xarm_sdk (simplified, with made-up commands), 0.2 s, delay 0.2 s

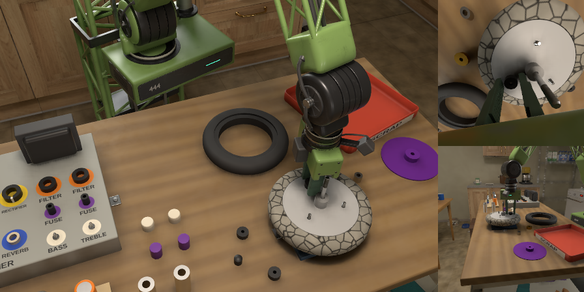R 765 -36 66, 0 0 -100, 88 -48 0, 30. Base. Camera 1106 -507 769, -55 40 -73, 58 81 0
arm.set_servo_cartesian([764.5, -35.6, 66.0, -179.9, -0.1, 61.5])
arm.set_gripper_position(249)
base.move(0.0, 0.0, 0.0)

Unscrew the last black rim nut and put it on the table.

arm.set_servo_cartesian([764.4, -35.6, 65.8, -180.0, 0.3, 22.7])
base.move(-0.1, -0.2, 0.0)
